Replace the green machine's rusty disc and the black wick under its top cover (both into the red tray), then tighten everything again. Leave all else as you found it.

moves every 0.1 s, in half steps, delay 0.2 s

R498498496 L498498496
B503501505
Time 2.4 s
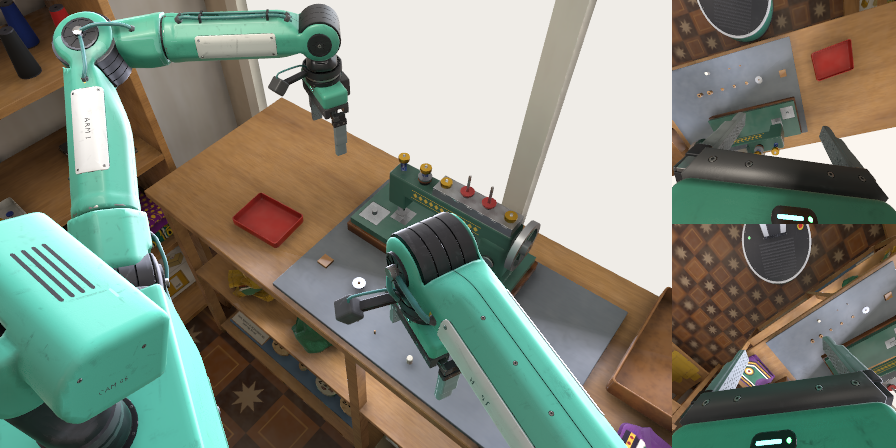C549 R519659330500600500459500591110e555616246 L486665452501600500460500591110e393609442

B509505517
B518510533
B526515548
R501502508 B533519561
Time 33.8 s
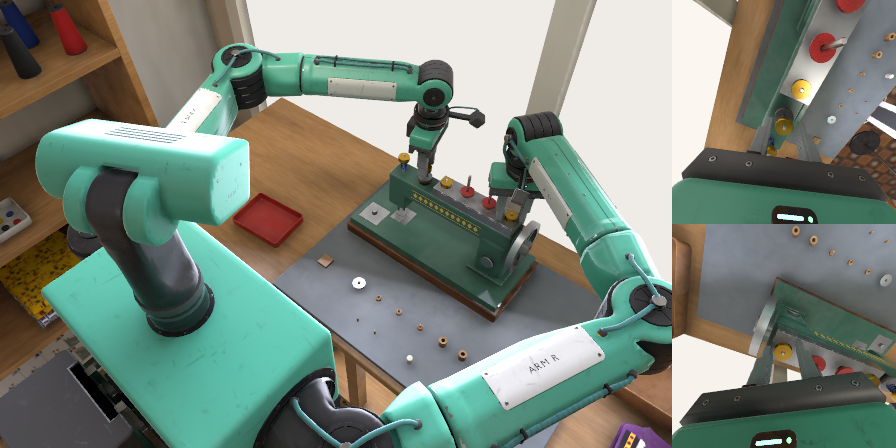C549 R577703426500600501401500514034e587648333 L537700461500600500455500411034e444641468

R498498500500536500500e497494506 L498498498500536500500e508498497
R498498498500568500500 L498498498500568500500
R498496498500594500500 L498496498500594500500
R496498498500608500500 L498500498500608500500e504514500
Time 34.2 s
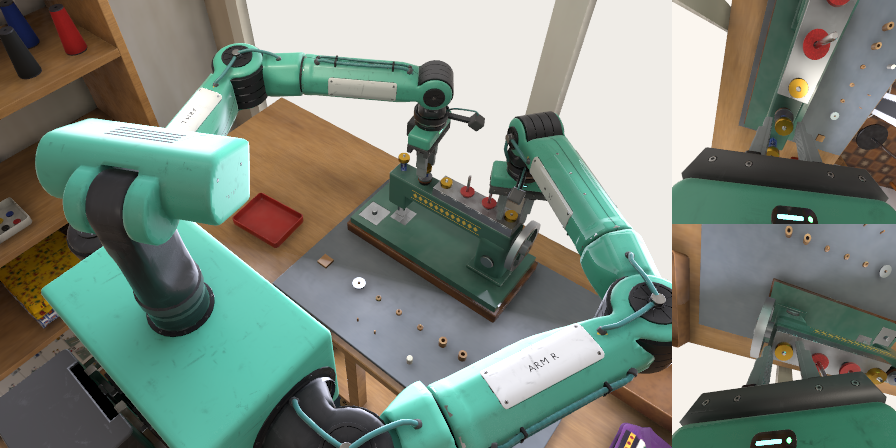C549 R577704426500600500407500537034e587647333 L537700461500600500435500424034e444640467

R498498498500614500500 L498498498500614500500
R498498498500616500500 L498500498500616500500e504510500
R498498498502616500500 L498498498500616500500
R498498498502616500500 L498496498500616500500
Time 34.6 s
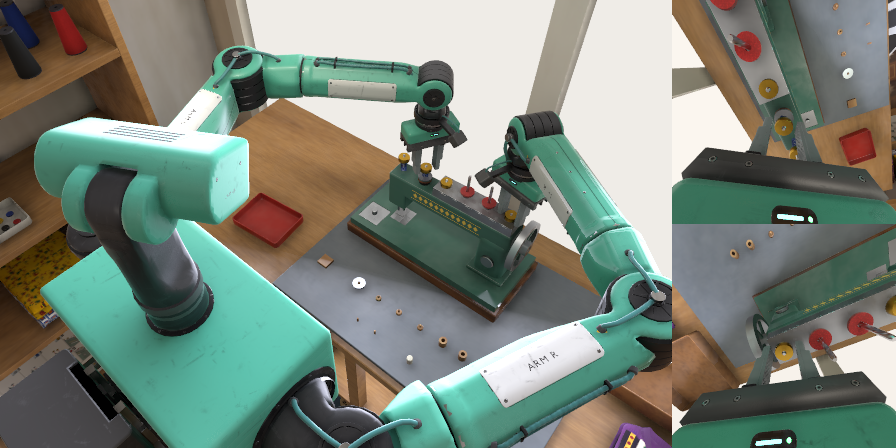C549 R577704426500600500452500588034e587647333 L537700461500600500402500482034e444642468

R498498498500616500500 L498498498500616500500e508506497
R498498498500614500500e495494511 L498500498498614500500
R498498498500616500500 L498498498498616500500
R498496498500616500500 L498496498500616500500
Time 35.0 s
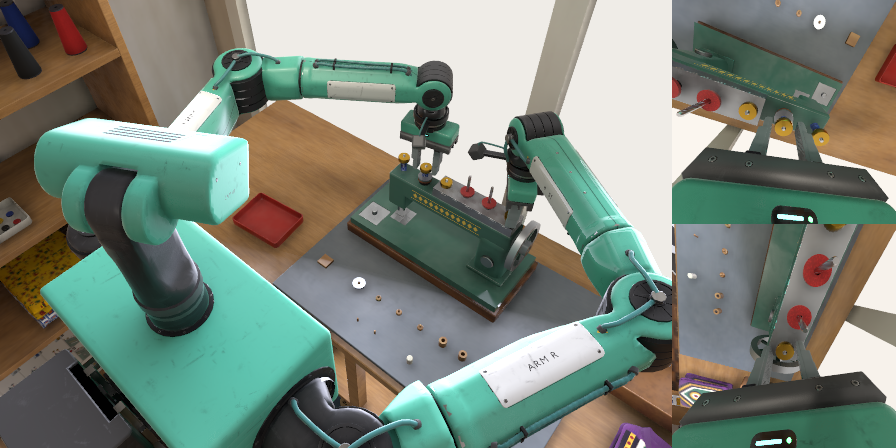C549 R577704426500600500532500595034e587647333 L537700461501600501420500561034e444643468

R498498498500616500500 L498498498500616500500e508508497
R498498498500614500500 L498498498500614500500
R498498498500614500500e497494506 L498498498500614500500
R498498498500616500500 L498498498500616500500
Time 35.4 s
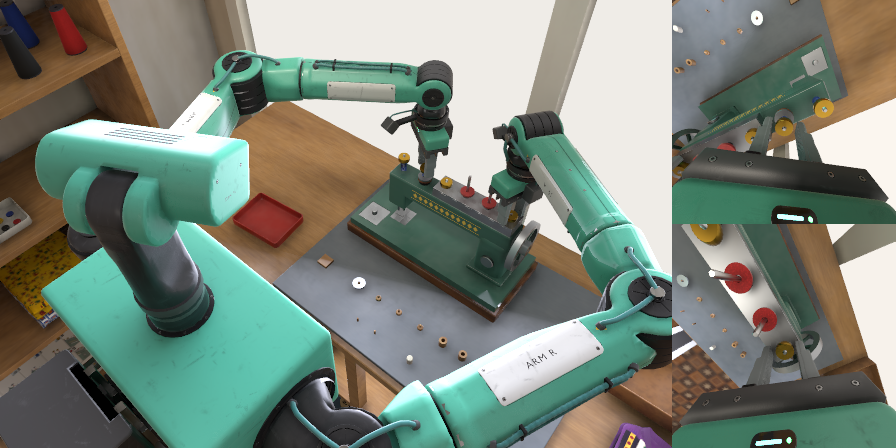C549 R577704426500600500591500541034e586645333 L537700461500600500490500600034e444644468

R498496498500616500500 L498500498500616500500
R498498498500616500500 L498500498500616500500e508506497
R500498500500616498500 L498498498500614500500
R498498498500614498500 L498496498500614500500
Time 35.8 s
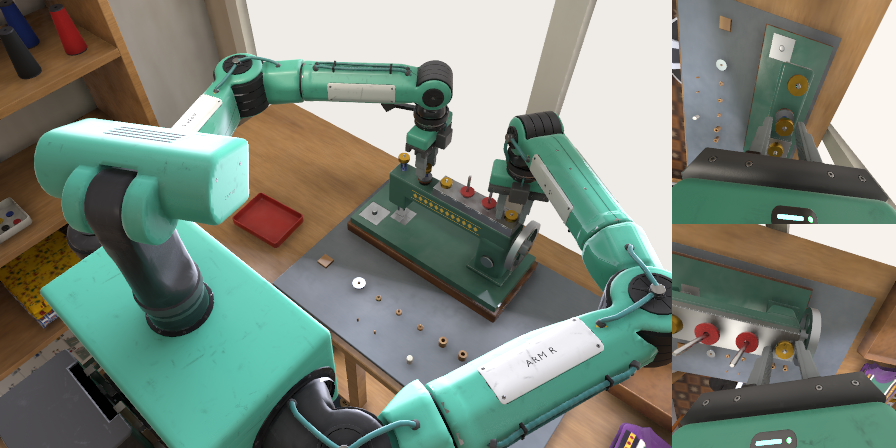C549 R577704426499600500592500460034e586644333 L537700461500600500567500574034e444646468

R498498498502614500500e496492504 L498498498500614500500e506506499
R498498498502616500500 L498498498498616500500
R498498498500614500500 L498498496498616500500
R498498498500616500500 L498500498500616500500e508504497
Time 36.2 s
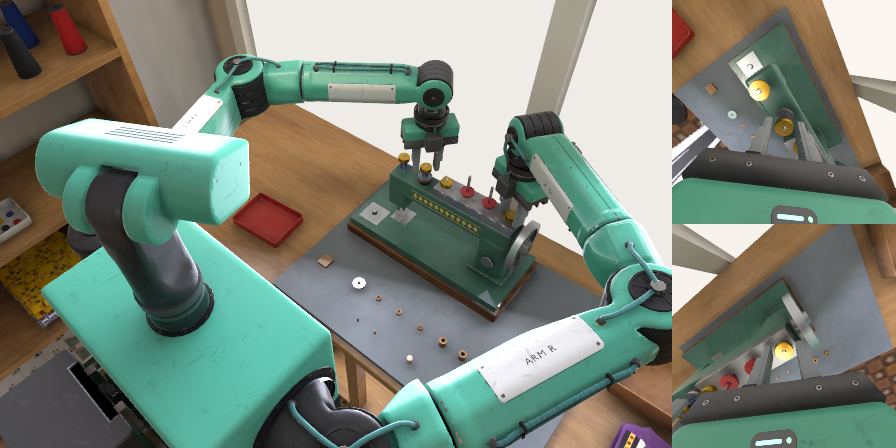C549 R577704426500600500533500406034e586642333 L537700461500600500600500502034e444647468

R498498498500616500500 L498498498500616498500
R498496498500612500500 L498496498500612500500
R498496498500594500500 L496498498500596500500
R498498498500572500500 L498498498500572500500e506502497
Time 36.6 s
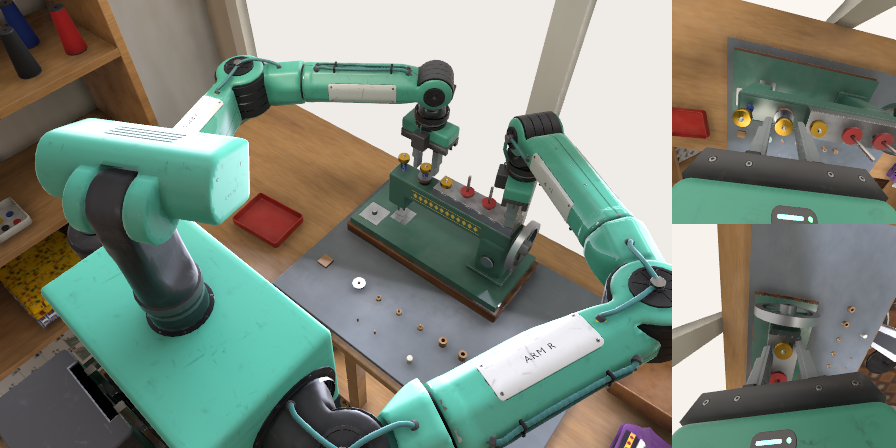C549 R577704426500600500453500412034e586641333 L537700461500600500569500428034e444647468

R498500498500540500500 L498498498500540500500
R498498498500516500500
hold
R500498496500500500466 L498498498500500500466
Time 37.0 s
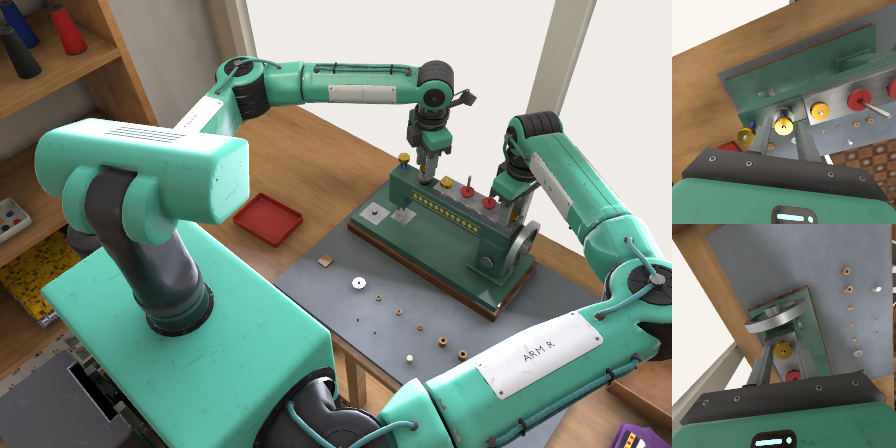C549 R577704426500600500420500440034e586640334 L537700461499600500532500405034e444648468

hold
hold
hold
hold
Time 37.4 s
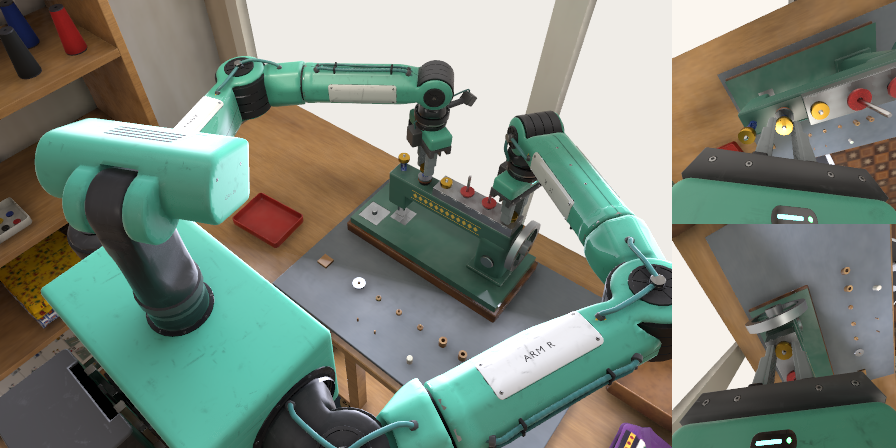C549 R577703426500600500420500440023e586640333 L537700461499600500531500405023e444648468

hold
R496498498500466500500 L500498498500464500500
R496498498500428500500 L500498498500428498500
R496498498500402500500e499508506 L500498498500404498500e504500498
R496498498500392500500 L498498498500392500500
R496498498500386500500 L498498498502386500500
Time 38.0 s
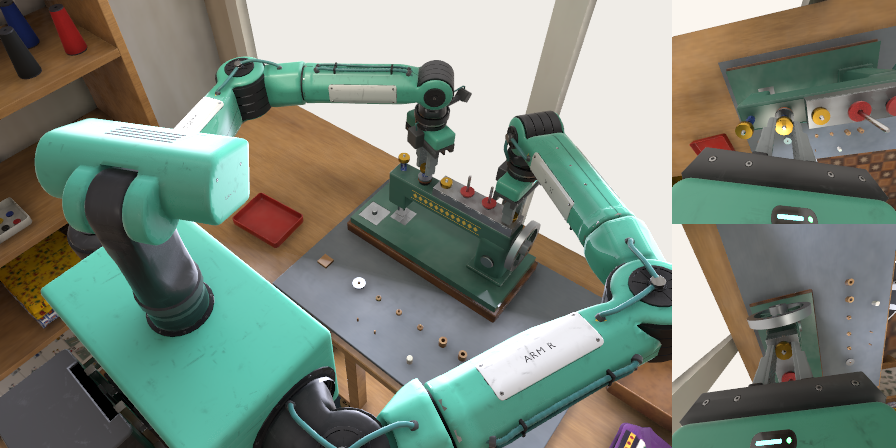C549 R577703426500600500436500423023e586640333 L537700461499600500553500415023e444648468

R496498496500384500500 L498498500502384500500e506496497
R496498496500382500500 L498498500502384500500
R496498496500382500500 L498498500502384500500
R496498496500382500500 L498498500502384500500e506498497
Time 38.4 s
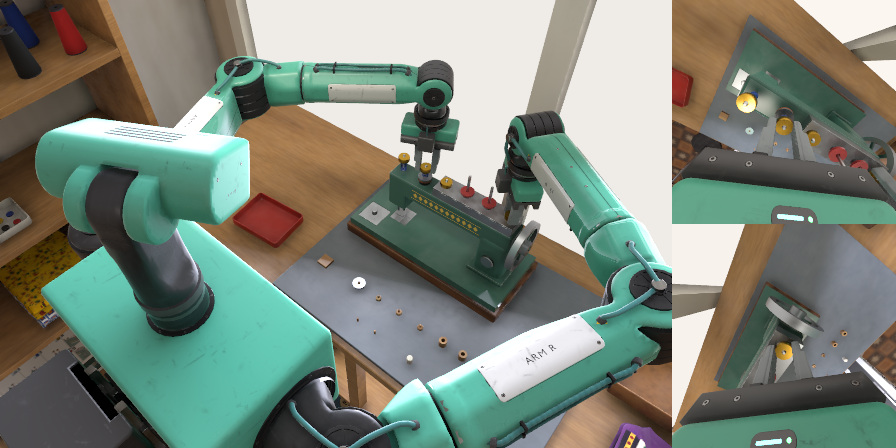C549 R577703426500600500510500400023e586642333 L537700461500600499598500479023e444647468

R496498496500384498500 L496498500502386500500
R496498496500384498500 L496498500502386500500e508494497
R496498496500382500500 L496498500502384500500
R496498496498384500500e497504506 L496498500502384500500
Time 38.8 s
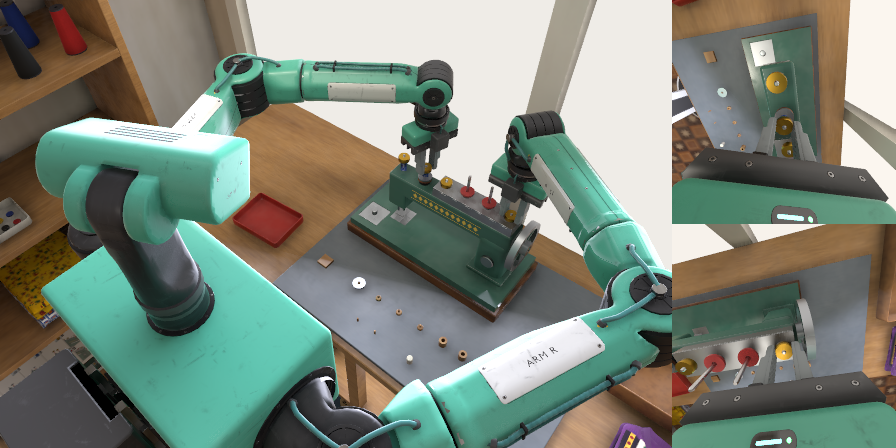C549 R577703426500600500580500440023e586643333 L538700461501600499582500557023e444646468

R496498496498382498500 L496498498500384500500
R496498496500382498500 L496498498500384500500e504496498
R498498496500382500500 L494498499500384502500
R498498496500384500500 L496498498502386502500e507494495
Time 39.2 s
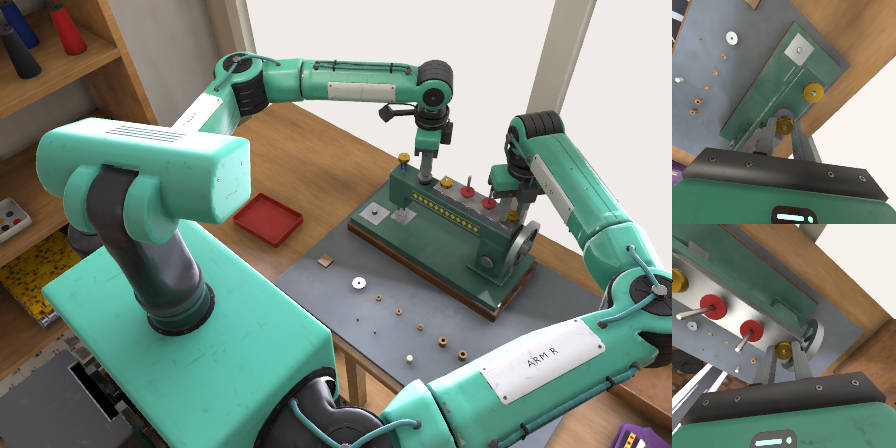C549 R577703426500600500598500518023e587644333 L538700461501600500514500599023e444645468

R498498496500384498500 L496498496502386502500
R498498496500382498500 L496498496500384500500e508496497
R498498496500384500500 L496498496500384500500
R496498498500384500500 L496498496500384502500e507494495
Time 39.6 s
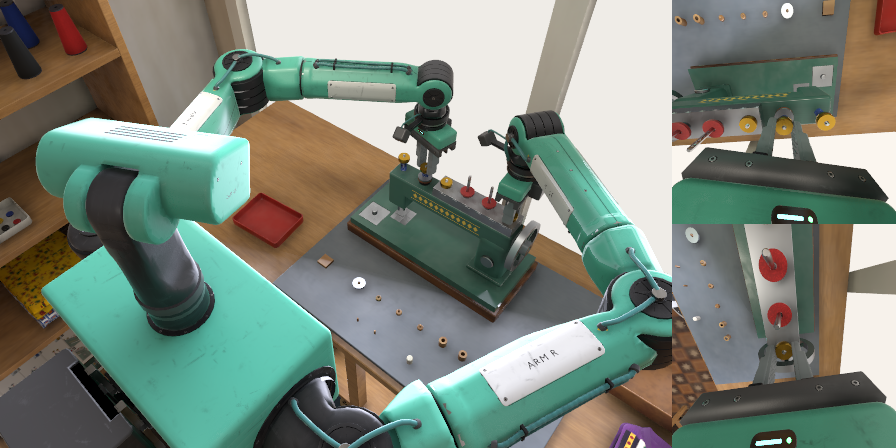C549 R577703426500600500553500585023e587646333 L538700461501600500436500577023e444644468

R496498498500384498500 L496498496500384500500
R496498498500384500500 L496498496502384500500
R496498498500384500500 L496498496500384502500e509494495
R498498498500384500500 L498498496500386500500
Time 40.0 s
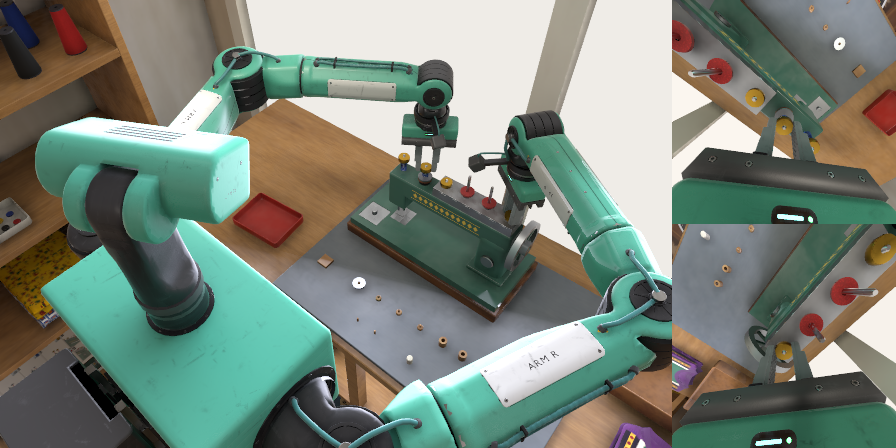C549 R577703426500600500473500596023e587647333 L538700461500600500400500505023e444642468

R498498498500388500500 L498498496500390500500
R496498498500406500500 L498498496500406500500e511494495
R496498498500430500500e497498506 L498498496500428500500
R496498498500460500500 L498498496500460500500
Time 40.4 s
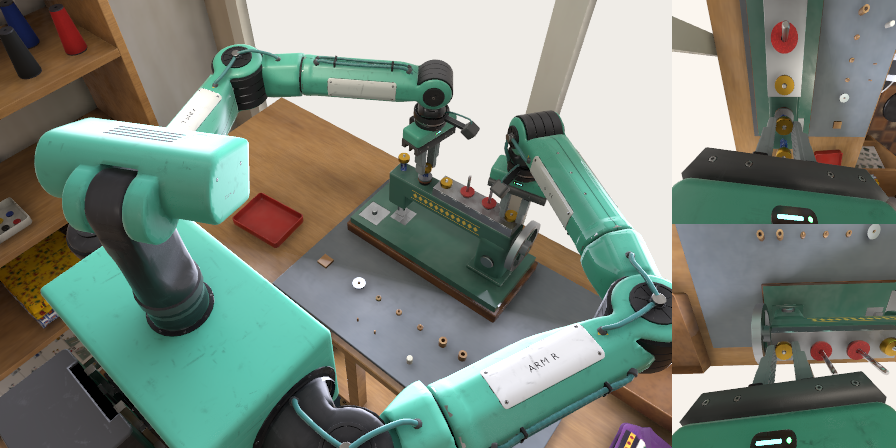C549 R577703426500600500411500546023e587648333 L537700461500600500428500430023e444641468

R496498498500484500500 L498498498500486500500
hold
hold
R496498498500502500511 L498498498500500500511
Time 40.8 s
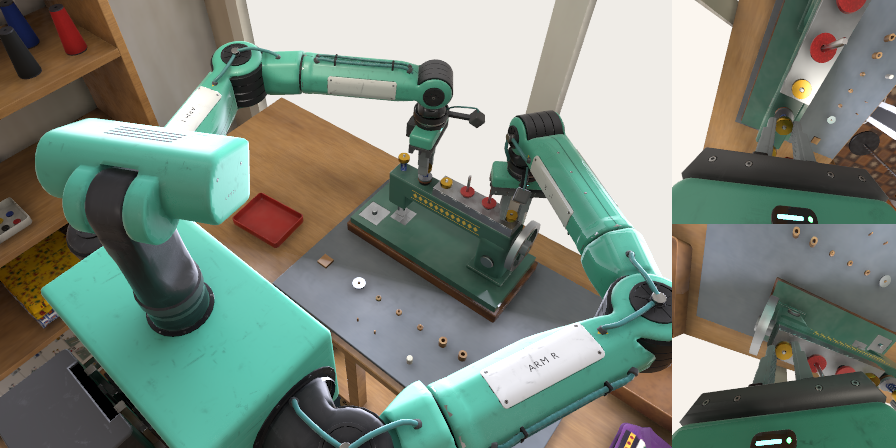C549 R577703426500600500401500514023e587647333 L537700461500600500455500411023e444639467

hold
hold
L498498498
R500498498500506500500 L500498498500506500500
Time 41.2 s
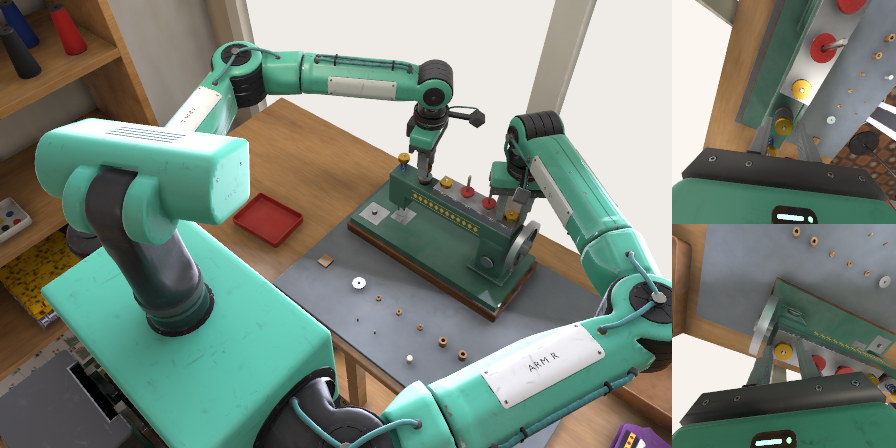C549 R577703426500600500401500514034e587647333 L537700461500600500455500411034e444639467

R500498498500534500500 L498498498500534500500
R498498498500568500500 L498498498500568500500
R498498498500594500500 L498498498500594500500
R498498498500608500500 L498498498500608500500e504512500
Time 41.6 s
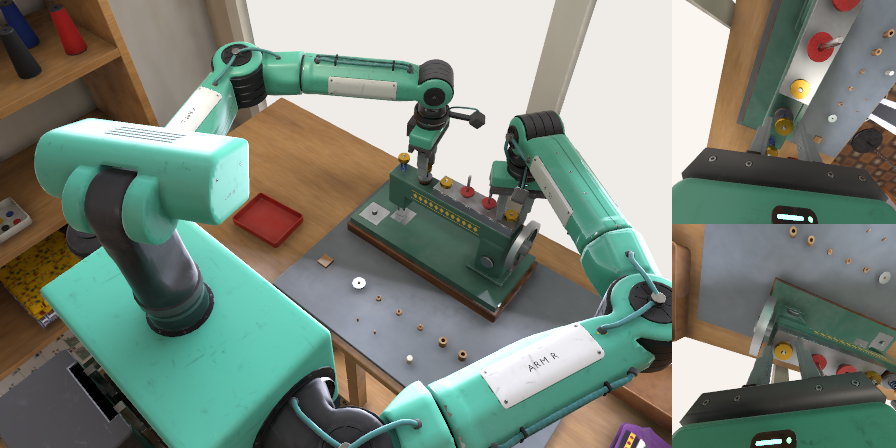C549 R577703426500600500403500523034e587647333 L537700461500600500447500415034e444640467

R498498498500614500500 L498500498500614500500
R498498498500616500500 L498498498500614500500e508506497
R498498498500616500500e497498506 L498498498500616500500
R498498498500616500500 L498496498500616500500
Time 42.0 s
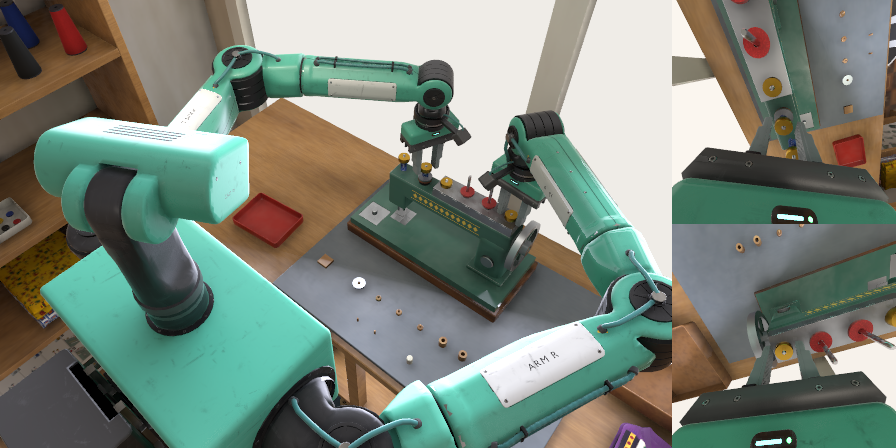C549 R577703426500600500443500582034e587647333 L537700461500600500404500472034e444642468

R498496498500616500500 L498498498498616500500
R498500498500616500500 L498500498498616500500
R500498498500616500500 L498498500500616500500e508506497
R498498498500614500500e497494506 L498498498500614500500
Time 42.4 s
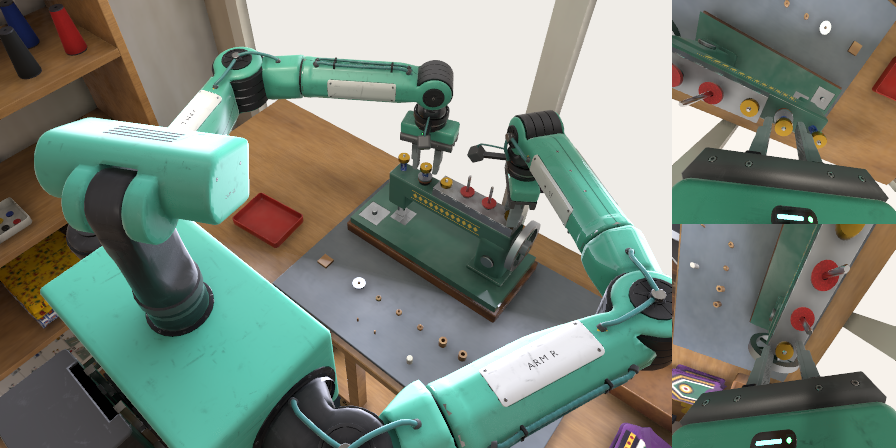C549 R577703426500600500532501595034e587646333 L537700461500600500421500561034e444644468

R498498498500614500500 L498498498500614500500
R498496498502614498500 L498496498500616500500
R498500496500616498500 L498500498500616500500
R498498498500616500500 L498500498500616500500e508508497
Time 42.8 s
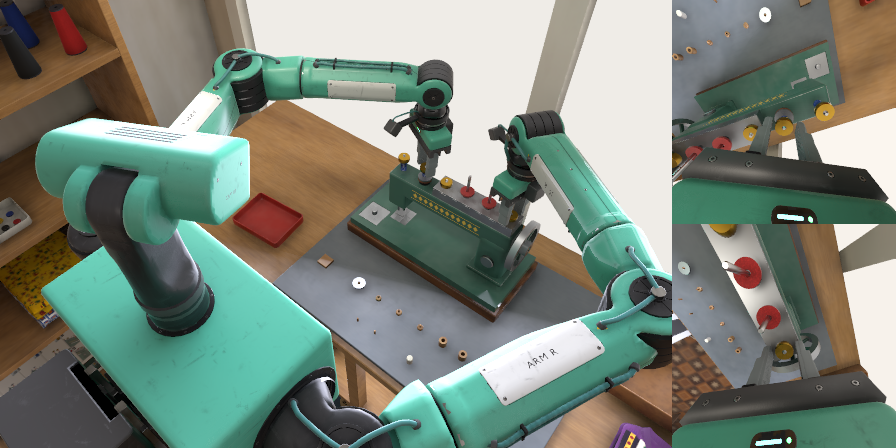C549 R577703426499600500586501550034e586644333 L538700461501600500480500598034e444644468

R498498500500616502500e496494504 L498498498500616500500
R498498498500614500500 L498496498500614500500
R498494498500616498500 L498496498498616500500
R496500496500616500500 L498502498498614500500
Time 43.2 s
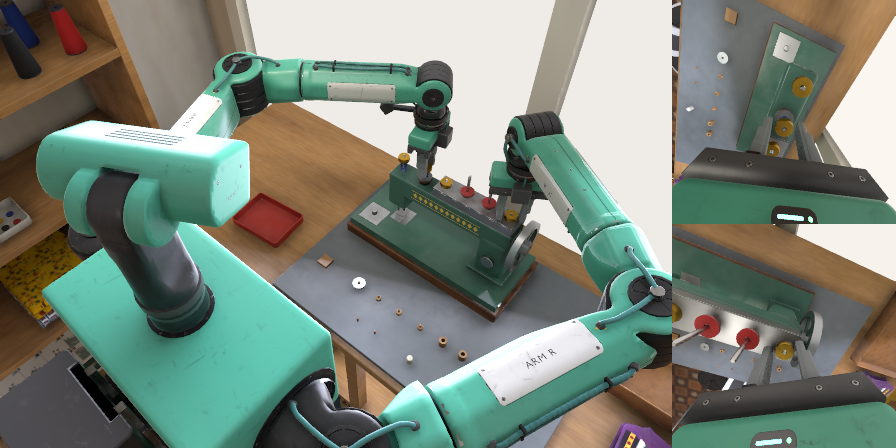C549 R577703426499600500592500460034e586643333 L538700461500600500567500574034e444645468

R498498500502616500500 L498498498500616500500e508506497
R500498498500614500500 L498500498500616500500
R498498498500616500500 L498496496500616500500
R498498498500616500500 L498498498500614500500e506506497
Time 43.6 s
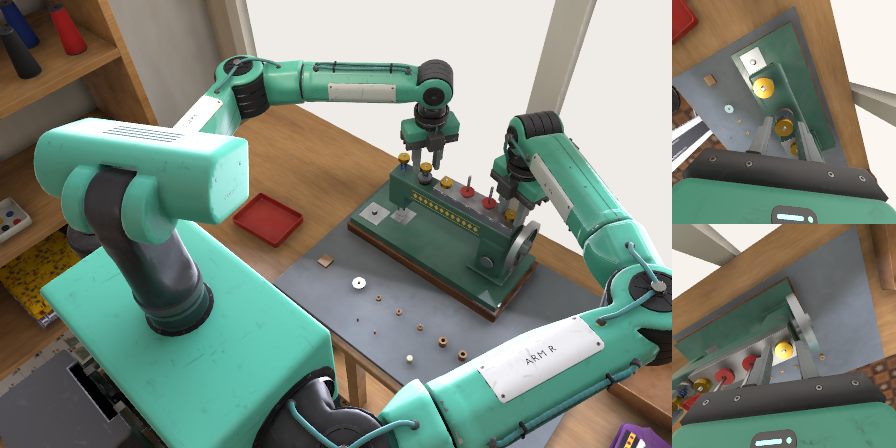C549 R577703426500600500543500410034e586642333 L537700461500600499599500512034e444647468

R498498498500616500500e495490509 L498498498500616498500
R500498498500610500500 L498498498498612500500
R498496498500594500500 L498498498498594500500
R498498498500572500500 L498498498500572500500
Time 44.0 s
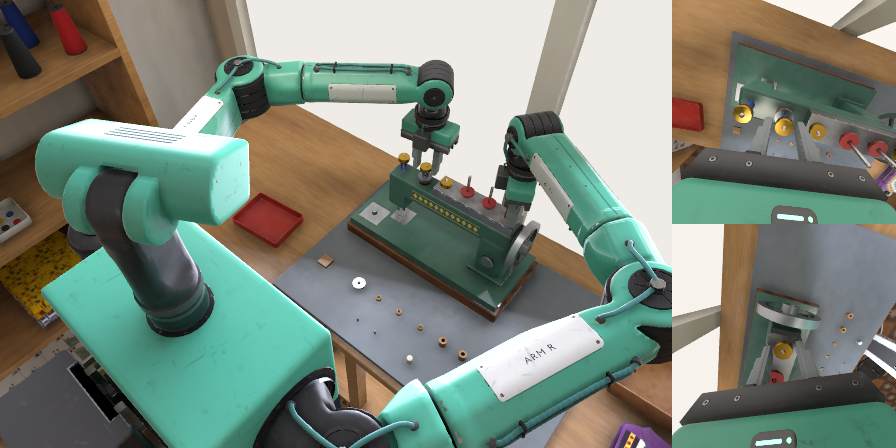C549 R577704426500600500462500408034e586641333 L537700461500600500576500434034e444647468

R498498498500540500500 L498498498500540500500e504498498
L498498498
hold
R498498498500500500466 L498498498500500500466
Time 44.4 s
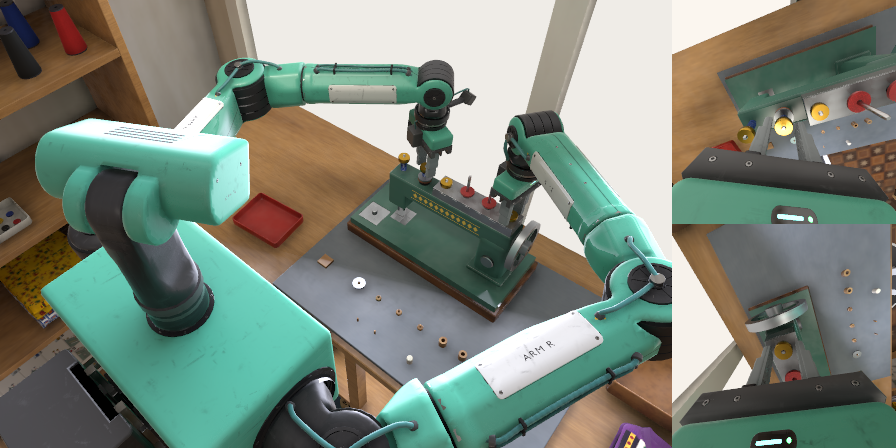C549 R577703426500600500421500439034e586639334 L537700461499600500532500405034e444648468

hold
hold
hold
R498498496500494500500 L498498498500494498500
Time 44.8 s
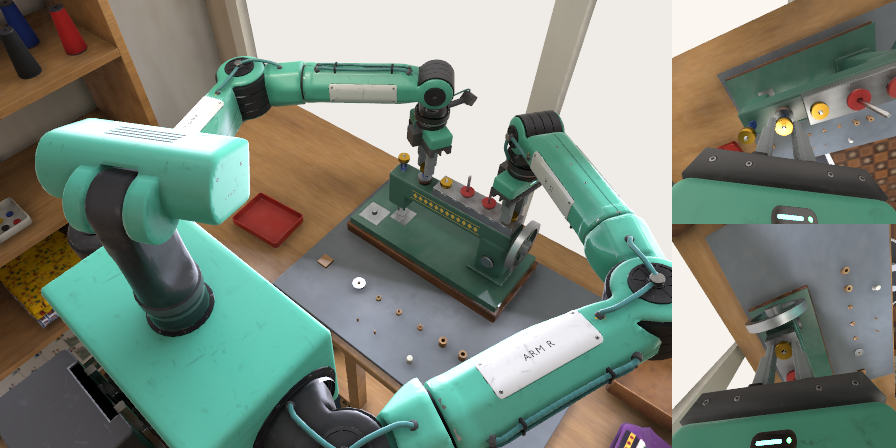C549 R577703426500600500420500440023e586639334 L537700461499600499531500405023e445647468

R498498496500466500500 L498498498500464498500
R498498496500436500500 L498498498502432500500
R496498496500410500500 L498498498502406500500e506498497
R498498496500398500500 L498498498502392500500
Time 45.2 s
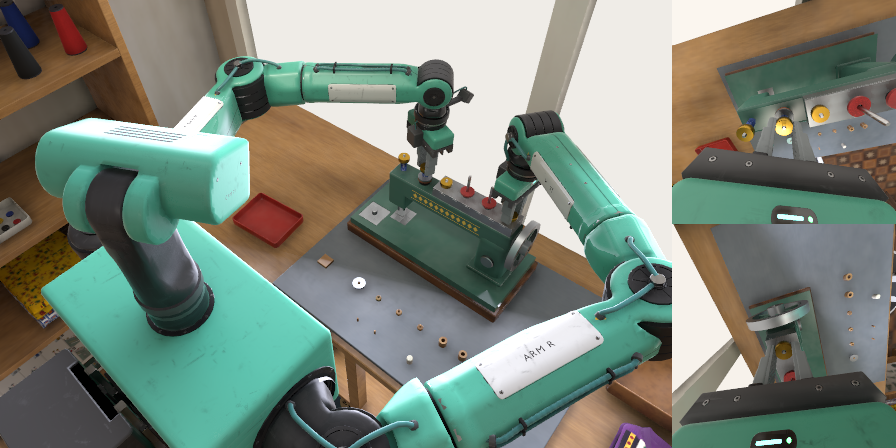C549 R577703426500600500430500429023e586639334 L537700461500600499546500411023e444648468

R498498496500392500500 L498498498502384500500
R498498496500390500500 L498498498502384500500e508496497
R498498496500390500500 L498498498502384500500
R498498496500390500500 L498498498502386502500
